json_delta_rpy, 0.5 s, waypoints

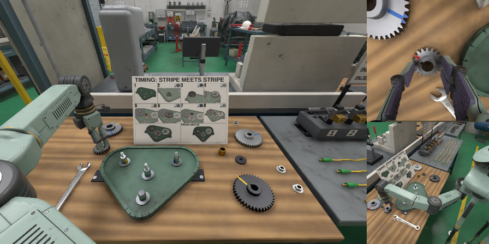R 635 469 47, 0 0 -100, -37 -93 0, 49. Base. Camera 242 20 483, 80 18 -57, 22 -98 0

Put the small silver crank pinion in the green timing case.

{"arm": {"position": {"x": -0.2, "y": 1.0, "z": -10.0}, "rotation": {"roll": 0.1, "pitch": -0.2, "yaw": -0.2}, "grip": 0.21}, "base": {"forward": -0.3, "left": 0.4, "turn_left": -0.1}}
